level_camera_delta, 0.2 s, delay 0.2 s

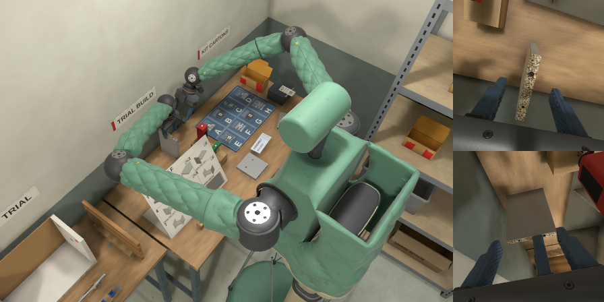R -173 1537 1345, -31 85 -42, 81 1 -58, 75. L -224 1575 1257, 0 100 0, -59 0 -81, 60. Base. Camera 2596, 3 81 59, 100 -4 0

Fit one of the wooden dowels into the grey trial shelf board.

R551419483512486501492 L501500501500500500500 B500500500
